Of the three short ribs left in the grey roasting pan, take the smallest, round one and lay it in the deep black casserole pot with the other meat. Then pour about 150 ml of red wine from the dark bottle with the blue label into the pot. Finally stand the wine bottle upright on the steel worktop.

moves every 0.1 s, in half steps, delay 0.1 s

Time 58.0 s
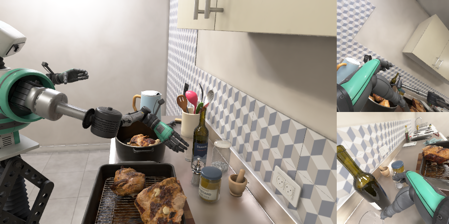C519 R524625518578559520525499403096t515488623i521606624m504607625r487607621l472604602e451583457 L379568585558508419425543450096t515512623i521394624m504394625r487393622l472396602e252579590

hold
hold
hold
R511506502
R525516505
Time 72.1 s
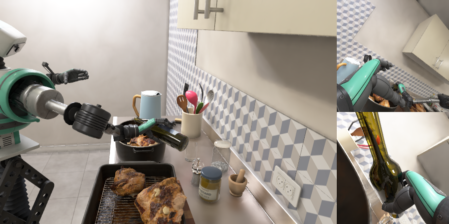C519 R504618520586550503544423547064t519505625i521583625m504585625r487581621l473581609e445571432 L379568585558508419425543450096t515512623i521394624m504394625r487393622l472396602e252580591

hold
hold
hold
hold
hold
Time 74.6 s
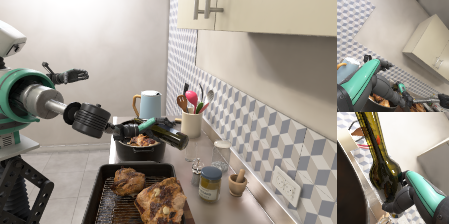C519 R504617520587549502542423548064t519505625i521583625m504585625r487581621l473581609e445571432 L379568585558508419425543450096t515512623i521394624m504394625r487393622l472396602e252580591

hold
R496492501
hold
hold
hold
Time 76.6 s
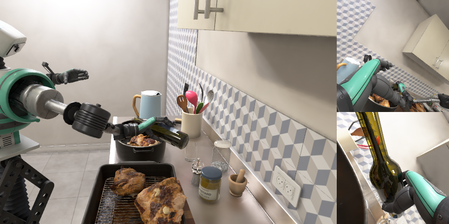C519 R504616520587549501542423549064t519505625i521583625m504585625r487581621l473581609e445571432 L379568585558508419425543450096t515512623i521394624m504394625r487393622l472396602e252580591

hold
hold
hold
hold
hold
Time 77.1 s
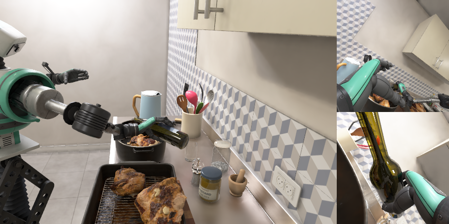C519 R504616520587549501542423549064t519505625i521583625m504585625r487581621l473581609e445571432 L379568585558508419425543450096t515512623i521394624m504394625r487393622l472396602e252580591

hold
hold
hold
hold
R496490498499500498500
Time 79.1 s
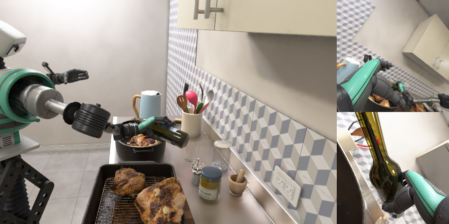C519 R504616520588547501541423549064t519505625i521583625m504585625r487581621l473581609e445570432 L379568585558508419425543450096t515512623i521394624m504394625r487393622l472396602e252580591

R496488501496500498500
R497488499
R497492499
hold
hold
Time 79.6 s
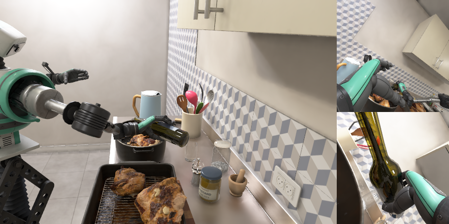C519 R504615520588547500540424551064t519505625i521583625m504585625r487581621l473581609e445570432 L379568585558508419425543450096t515512623i521394624m504394625r487393622l472396602e252580591

hold
hold
hold
hold
hold
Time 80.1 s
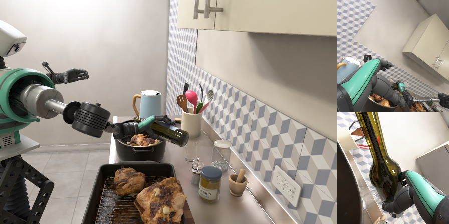C519 R504615520588547500540424551064t519505625i521583625m504585625r487581621l473581609e445570432 L379568585558508419425543450096t515512623i521394624m504394625r487393622l472396602e252580591

hold
hold
hold
hold
hold
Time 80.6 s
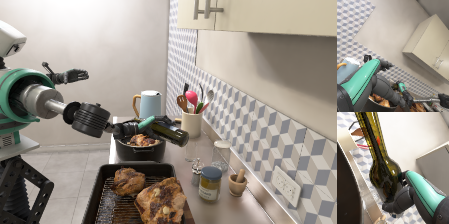C519 R504615520588547500540424551064t519505625i521583625m504585625r487581621l473581609e445570432 L379568585558508419425543450096t515512623i521394624m504394625r487393622l472396602e252580591

hold
hold
hold
hold
hold
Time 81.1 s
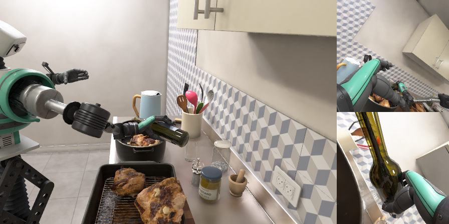C519 R504615520588547500540424551064t519505625i521583625m504585625r487581621l473581609e445570432 L379568585558508419425543450096t515512623i521394624m504394625r487393622l472396602e252580591

hold
hold
hold
hold
hold
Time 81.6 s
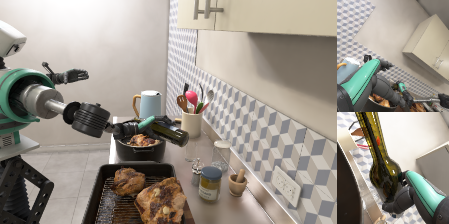C519 R504615520588547500540424551064t519505625i521583625m504585625r487581621l473581609e445570432 L379568585558508419425543450096t515512623i521394624m504394625r487393622l472396602e252580591

hold
hold
hold
hold
hold
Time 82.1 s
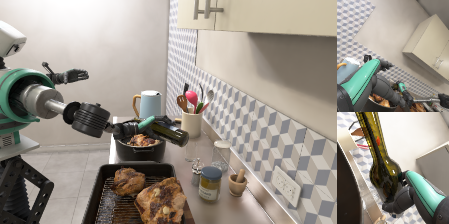C519 R504615520588547500540424551064t519505625i521583625m504585625r487581621l473581609e445570432 L379568585558508419425543450096t515512623i521394624m504394625r487393622l472396602e252580591

hold
hold
hold
hold
hold
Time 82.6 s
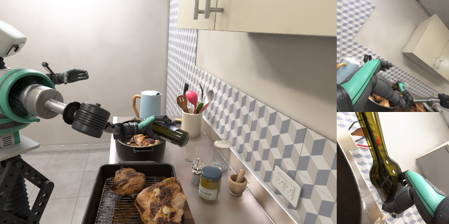C519 R504615520588547500540424551064t519505625i521583625m504585625r487581621l473581609e445570432 L379568585558508419425543450096t515512623i521394624m504394625r487393622l472396602e252580591

hold
hold
hold
hold
hold
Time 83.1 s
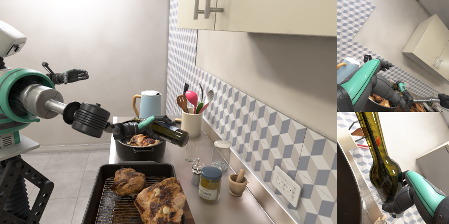C519 R504615520588547500540424551064t519505625i521583625m504585625r487581621l473581609e445570432 L379568585558508419425543450096t515512623i521394624m504394625r487393622l472396602e252580591

hold
hold
hold
hold
hold
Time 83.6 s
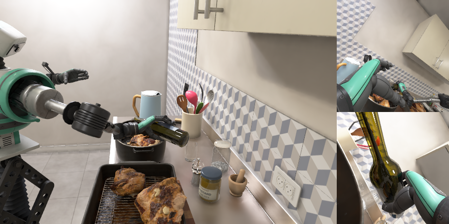C519 R504615520588547500540424551064t519505625i521583625m504585625r487581621l473581609e445570432 L379568585558508419425543450096t515512623i521394624m504394625r487393622l472396602e252580591

hold
hold
hold
hold
hold
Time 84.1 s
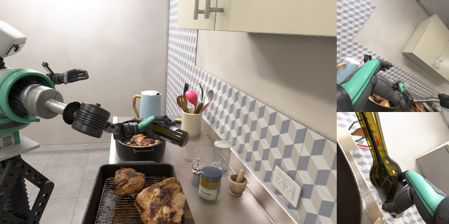C519 R504615520588547500540424551064t519505625i521583625m504585625r487581621l473581609e445570432 L379568585558508419425543450096t515512623i521394624m504394625r487393622l472396602e252580591

hold
hold
hold
hold
R497504499505500504500
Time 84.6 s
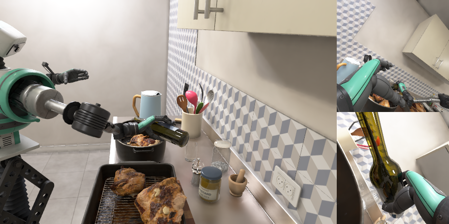C519 R504615520588547500540424551064t519505625i521583625m504585625r487581621l473581609e445570432 L379568585558508419425543450096t515512623i521394624m504394625r487393622l472396602e252580591

R497514499510500508500
R496522501515500514500
R494520502518500519500
R492512503515500514500
R494502502507500507500
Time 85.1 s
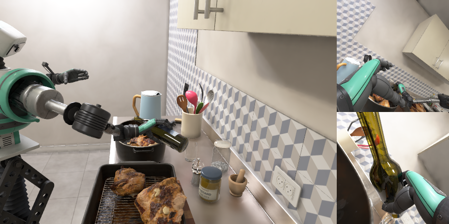C519 R504620521583556506549423542064t519505625i521583625m504585625r487581621l473581609e445571432 L379568585558508419425543450096t515512623i521394624m504394625r487393622l472396602e252580591

hold
hold
hold
hold
hold
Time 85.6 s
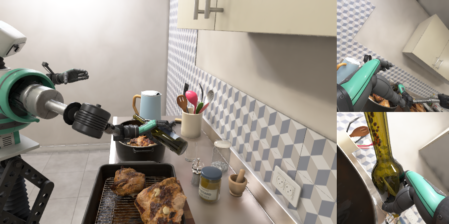C519 R504621521582557507550424541064t519505625i521583625m504585625r487581621l473581609e445571432 L379568585558508419425543450096t515512623i521394624m504394625r487393622l472396602e252580591

hold
hold
hold
hold
hold
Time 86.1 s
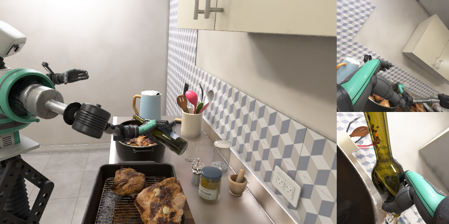C519 R504621521582557507550424541064t519505625i521583625m504585625r487581621l473581609e445571432 L379568585558508419425543450096t515512623i521394624m504394625r487393622l472396602e252580591

hold
hold
hold
hold
hold
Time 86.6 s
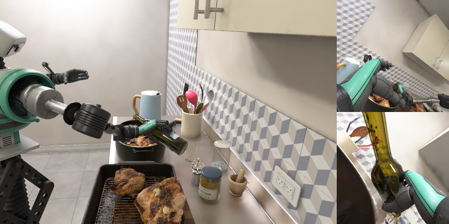C519 R504621521582557507550424541064t519505625i521583625m504585625r487581621l473581609e445571432 L379568585558508419425543450096t515512623i521394624m504394625r487393622l472396602e252580591

hold
hold
hold
hold
hold
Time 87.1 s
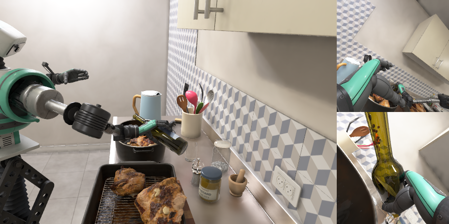C519 R504621521582557507550424541064t519505625i521583625m504585625r487581621l473581609e445571432 L379568585558508419425543450096t515512623i521394624m504394625r487393622l472396602e252580591

hold
hold
hold
hold
hold
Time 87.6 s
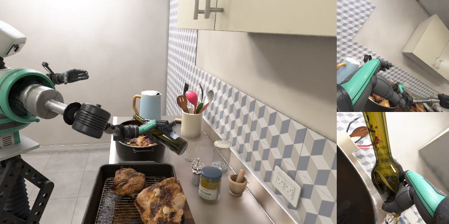C519 R504621521582557507550424541064t519505625i521583625m504585625r487581621l473581609e445571432 L379568585558508419425543450096t515512623i521394624m504394625r487393622l472396602e252580591

hold
hold
hold
hold
hold
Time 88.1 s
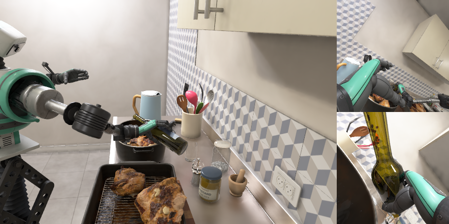C519 R504621521582557507550424541064t519505625i521583625m504585625r487581621l473581609e445571432 L379568585558508419425543450096t515512623i521394624m504394625r487393622l472396602e252580591

hold
hold
hold
hold
hold
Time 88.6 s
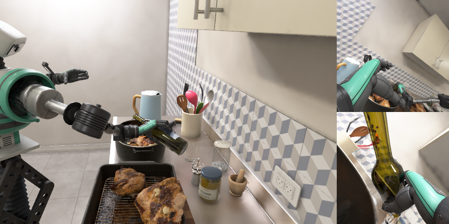C519 R504621521582557507550424541064t519505625i521583625m504585625r487581621l473581609e445571432 L379568585558508419425543450096t515512623i521394624m504394625r487393622l472396602e252580591

hold
hold
hold
hold
hold
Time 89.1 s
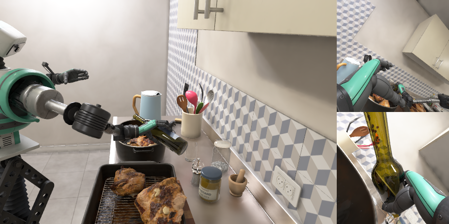C519 R504621521582557507550424541064t519505625i521583625m504585625r487581621l473581609e445571432 L379568585558508419425543450096t515512623i521394624m504394625r487393622l472396602e252580591

hold
hold
hold
hold
hold
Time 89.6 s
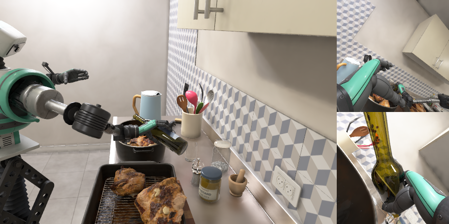C519 R504621521582557507550424541064t519505625i521583625m504585625r487581621l473581609e445571432 L379568585558508419425543450096t515512623i521394624m504394625r487393622l472396602e252580591

hold
hold
hold
hold
hold
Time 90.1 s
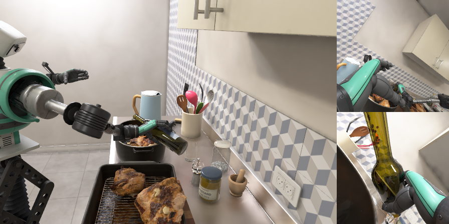C519 R504621521582557507550424541064t519505625i521583625m504585625r487581621l473581609e445571432 L379568585558508419425543450096t515512623i521394624m504394625r487393622l472396602e252580591

hold
hold
R497490499504500502500
R499486498508500509500
R502482496515500514500
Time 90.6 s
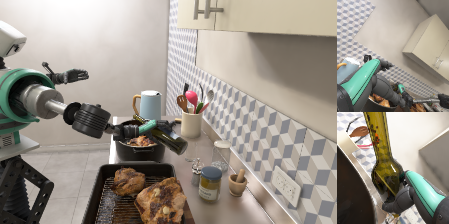C519 R504620521581558508551424539064t519505625i521583625m504585625r487581621l473581609e445570432 L379568585558508419425543450096t515512623i521394624m504394625r487393622l472396602e252580591

R505480494517502517500
R505476494521502520500
R505474494525502522500
R508474494528506522500
R513478494528512519500
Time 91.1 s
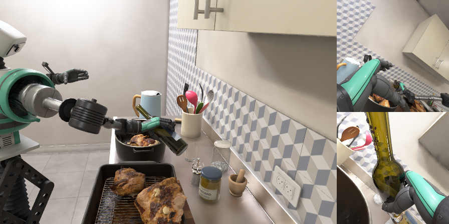C519 R505617520569570519565428524064t519505625i521583625m504585625r487581621l473581609e443564428 L379568585558508419425543450096t515512623i521394624m504394625r487393622l472396602e252580591

R515482494529518517500
R518484495526524513500
R518484497525526512500
R516486499527526511500
R518486497527526511500
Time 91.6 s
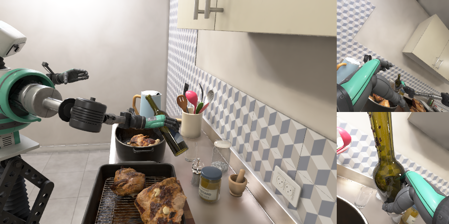C519 R510614519563573525577436493064t518505625i521583625m504585625r487581621l473581609e444566430 L379568585558508419425543450096t515512623i521394624m504394625r487393622l472396602e252580591

R517488496525526512500
R517488496525528512500
R516490499527528511500t501541492r501495500
R516494499527526511500
R517500500527526511500e511512526
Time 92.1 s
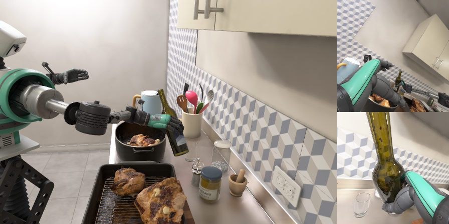C519 R516613519561574529578451460064t518505625i521584625m504585625r487581621l473581609e447570435 L379568585558508419425543450096t515512623i521394624m504394625r487393622l472396602e252580590

R516508501525526512500e511510526
R514512503525528512500
R514518503525526512500
R514518503527526511500
R514520503525526512500t503541492m500489498
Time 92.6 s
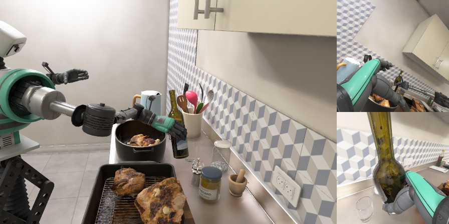C519 R521617520560573532569472433064t517505625i521584625m504585626r487581622l473581609e449574442 L379568585558508419425543450096t515512623i521394624m504394625r487393622l472396602e252580591

R513518501524526510500
R511524502521522510500
R507530503517516507500
R503538501511510505500
R501542497507506503500
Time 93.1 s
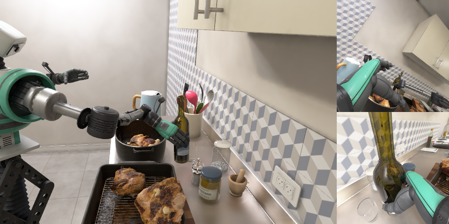C519 R524626521560572535556493418064t518506625i520584625m504585626r487581622l473581609e450579448 L379568585558508419425543450096t515512623i521394624m504394625r487393622l472396602e252580591

R499536498
R497526499
R496510501
R494500499500500500500
hold
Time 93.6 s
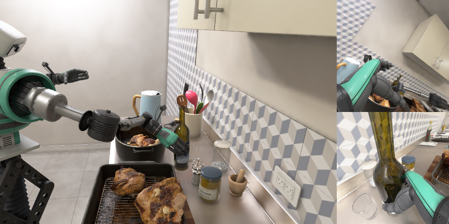C519 R525634521560572535555495417064t518506625i520584625m504585626r487581622l473581609e450582450 L379568585558508419425543450096t515512623i521394624m504394625r487393622l472396602e252580591

hold
hold
Rt504540492i500481498r500495499
hold
hold
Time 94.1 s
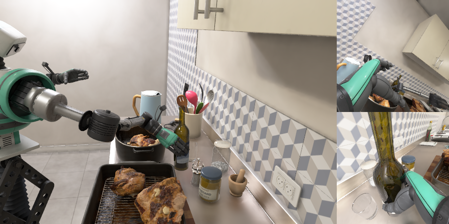C519 R525634521560572535555495417064t519506625i520584625m504585626r487581621l473581609e450582450 L379568585558508419425543450096t515512623i521394624m504394625r487393622l472396602e252580591

hold
hold
hold
hold
hold
